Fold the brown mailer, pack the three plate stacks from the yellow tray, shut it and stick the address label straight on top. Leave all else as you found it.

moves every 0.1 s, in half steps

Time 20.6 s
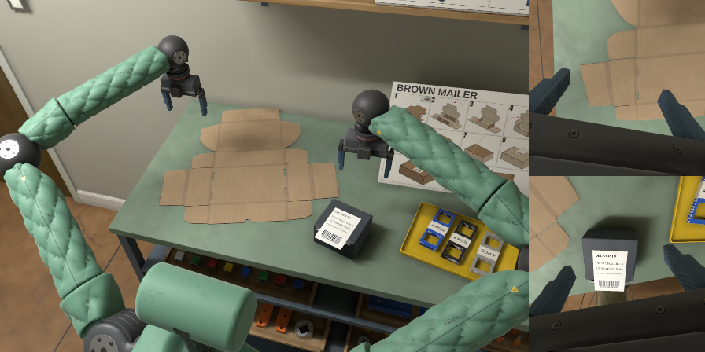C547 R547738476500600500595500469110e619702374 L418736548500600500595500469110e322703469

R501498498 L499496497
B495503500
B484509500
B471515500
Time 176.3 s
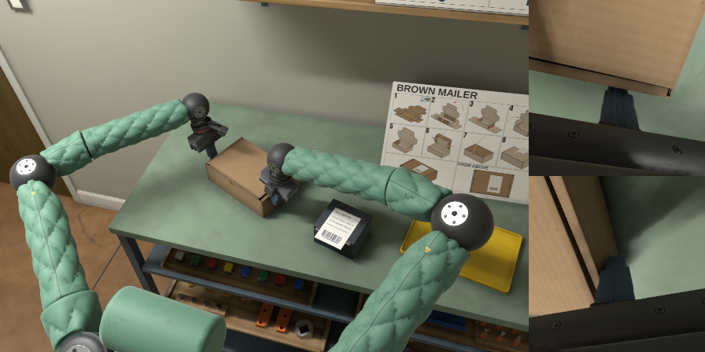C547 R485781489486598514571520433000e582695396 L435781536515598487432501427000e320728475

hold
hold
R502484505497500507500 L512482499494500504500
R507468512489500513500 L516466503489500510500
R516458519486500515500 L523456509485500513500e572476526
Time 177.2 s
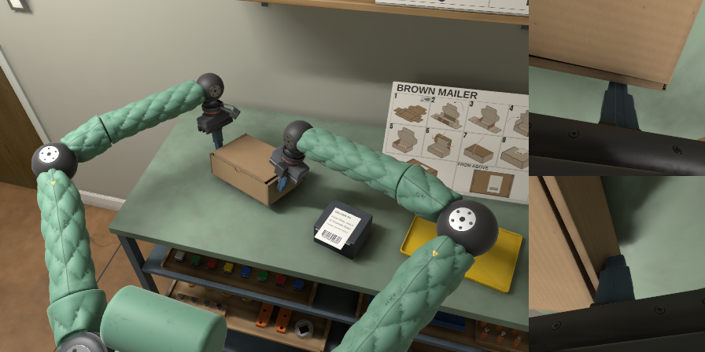C547 R490772494473596500569519430000e586702397 L440772541502597475433482428000e338721480

R516466523489500515500 L527468513484500510500
R508478515493500510500 L520478505490500506500
L512490497495500502500
hold
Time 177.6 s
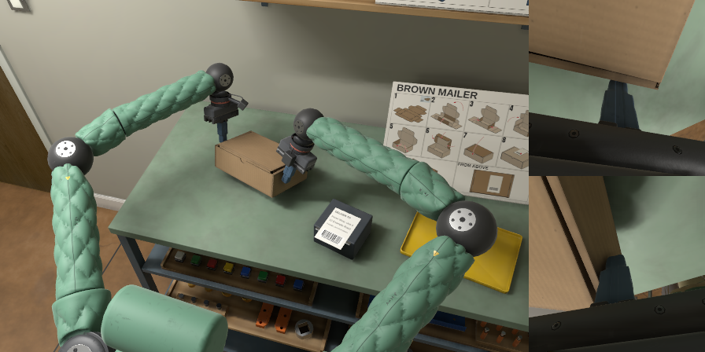C547 R494767498466594492568518429000e587705399 L443767545495594467435472429000e346719482

R492496498 L504498491499500497500
R486504491508500497500 L499506484503500493500
R481514484512500493500 L492514476508500488500
R474520481516500490500 L485524471511500485500e455516492
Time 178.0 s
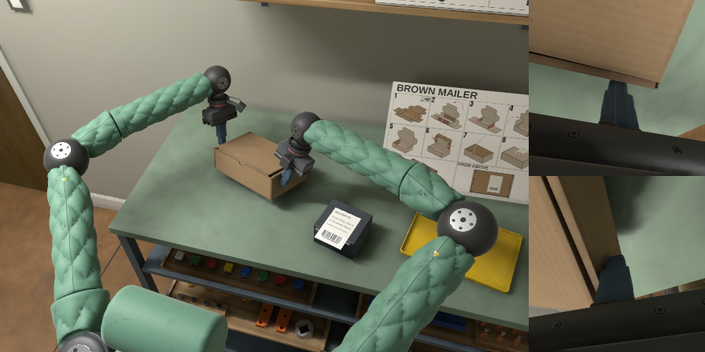C547 R492769496469595495568519430000e586703398 L442769543498595470434476429000e342721481

R473524478517500488500 L483526470513500486500
R475528479516500490500e484486506 L484530473513500486500
R479528483515500492500 L490530475511500485500
R484524488514502493500 L494526480509502486500
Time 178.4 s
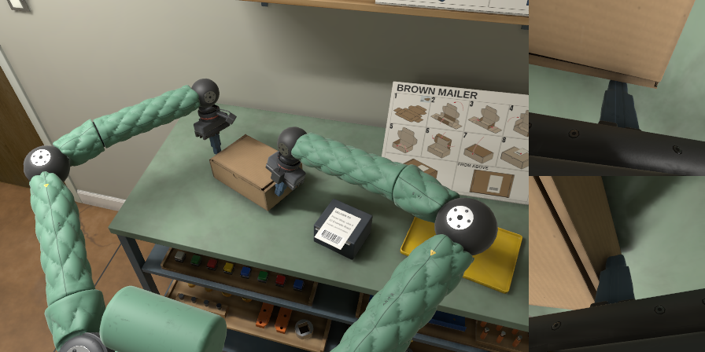C547 R488775491478597505570519431000e584698396 L438775539507598480432490427000e329723477

R486520491512500493500 L495524482507502490500
R488516492512500494500 L499520484506500492500
R490514493509500495500 L501518485506500492500
R492510494508500497500 L500512487506500492500
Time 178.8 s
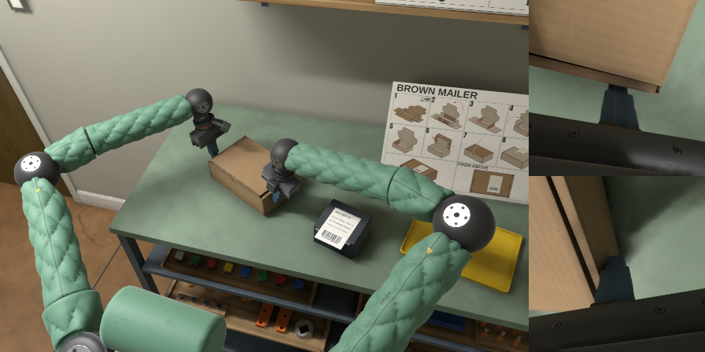C547 R486779490483598511571520432000e583696396 L436779537512598485432497427000e322726476

R493508497508500497500 L501510489
L504506491502500496500
R496500500
hold
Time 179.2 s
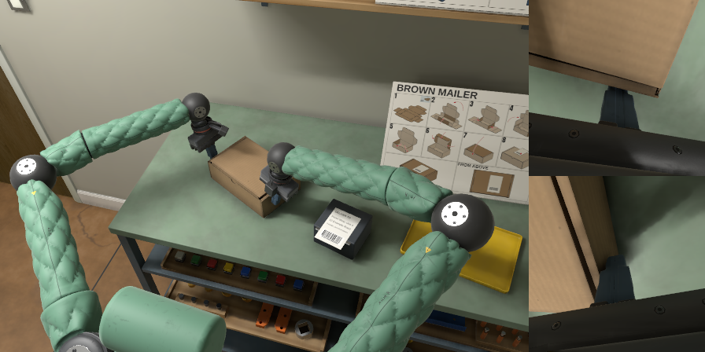C547 R485781489485598514571520433000e582695396 L435781536514598488432501427000e320728475

hold
R506496492 L497496501
R513484486502500501500 L490492506e510502507
R514450485502504501500e506488483 L489470513498502499500e513494506
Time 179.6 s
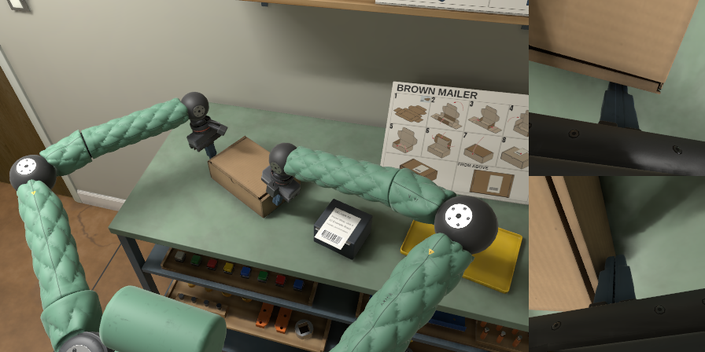C547 R487779488485598514571520433000e583695394 L434781538515598487432501427000e320728475

R505416489500506500500e493474483 L496444513498504499500e522486506
R488408503500506496500e471468501 L498424513500506500500e528482507
R466424519497504492500e443468531 L500420513e531480508
R441454540495504487500e414470565 L502430514500504500500e531482508
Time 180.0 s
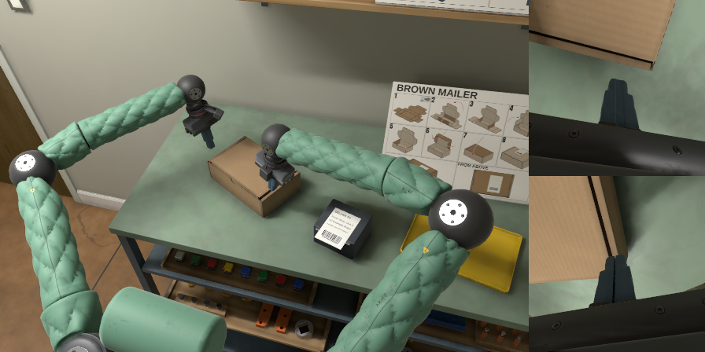C547 R483762490489598514569517430000e578687392 L433766541514598487429501429000e322723474

R424482557495502482500e391478585 L501448512500504500500e529486509
R419508559498500481500e386488590 L499470506
R429520550499500484500e399498578
R458526529503500490500
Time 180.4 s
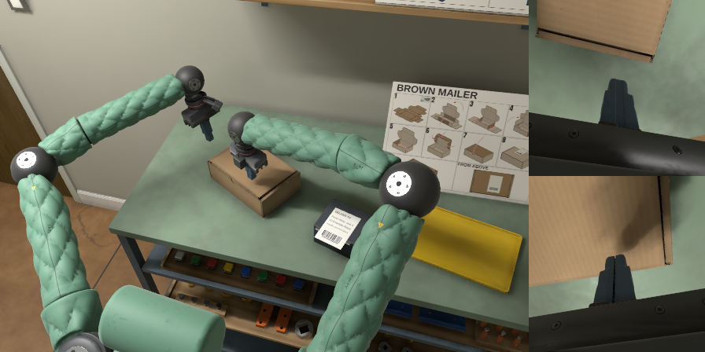C547 R468764501501599511570507429000e557682407 L433762543514598486428501430000e324720474

R481528511
R498528499503500499500
R501526498
R501526498
